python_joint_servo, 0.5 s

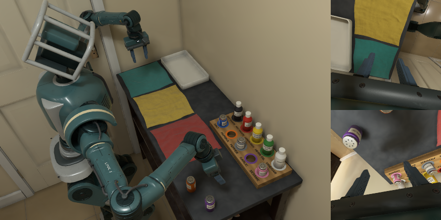R joints 68 88 -71 118 -108 71 -134, 425 -427 933, 37 -9 -92, 24 97 0, 79. L joints 107 61 -86 119 -74 101 -30, 373 246 1056, 1 -1 -100, -100 -1 -1, 50. Torso joints 369. Base. Camera 89 -1001 1897, 21 69 -69, 92 -38 -11
right.servo_j([1.187, 1.544, -1.247, 2.060, -1.885, 1.241, -2.335])
right.gripper.move(0.079)
left.servo_j([1.872, 1.070, -1.506, 2.084, -1.285, 1.771, -0.515])
left.gripper.move(0.050)
torso.move(0.369)
base.move(0.000, 0.000, 0.000)

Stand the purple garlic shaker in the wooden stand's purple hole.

right.servo_j([1.145, 1.726, -1.271, 2.100, -1.821, 1.169, -2.408])
